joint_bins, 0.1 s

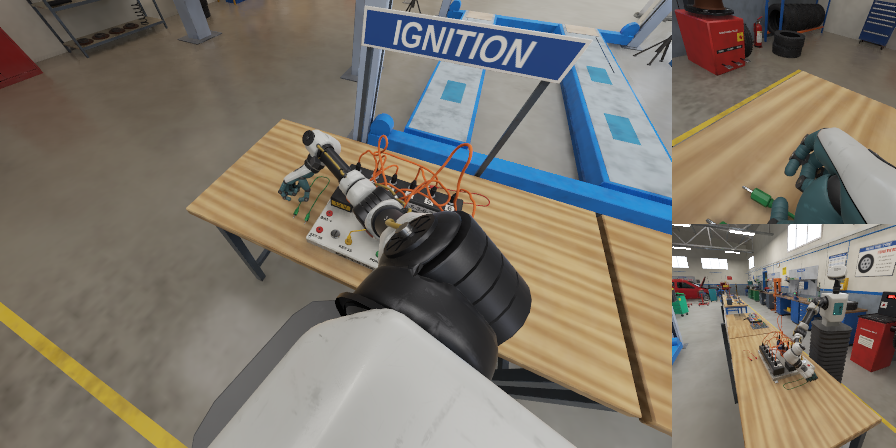R joints 30 35 64 75 -87 -37, 485 -365 37, -26 40 -88, 84 55 0, 14, tips 17 27 106, 17 67 108, 6 44 74, -10 40 66, -21 39 60. Torso joints 374. Base. Head -50 55. Camera 48 -61 664, 35 -43 -83, -76 -64 2

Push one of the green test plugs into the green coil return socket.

128 128 128 128 128 128 37 128 128 128 128 128 128 128 128 128 128 128 128 128 128 128 128 128 128 128 128 128
